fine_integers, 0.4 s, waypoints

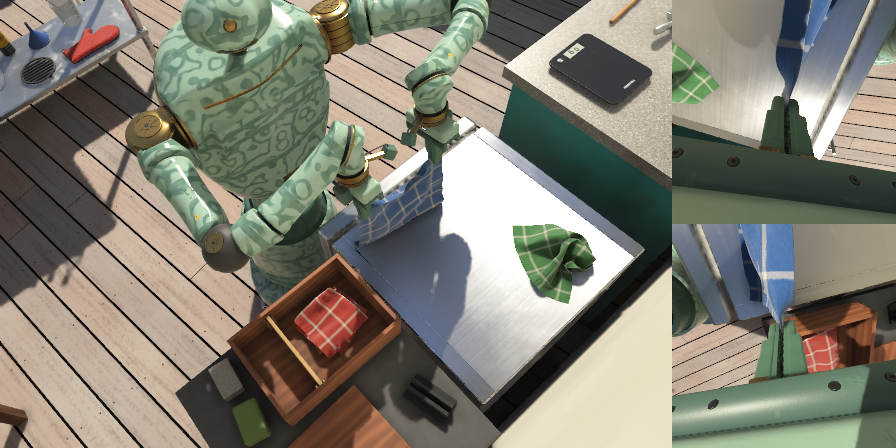R 444 12 215, 16 2 -99, 99 3 16, 3. L 442 219 216, 16 0 -99, -99 -2 -16, 3. Base. Camera 901 -306 1177, -43 23 -87, 62 77 -10
44356,1189,21481,21167,21748,1973,268,44229,21881,21618,-21628,21144,-1651,258,0,0,0

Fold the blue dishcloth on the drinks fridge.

41037,1052,25752,21044,21262,2363,454,41023,22020,25891,-21211,21046,-2090,327,-2,4,3
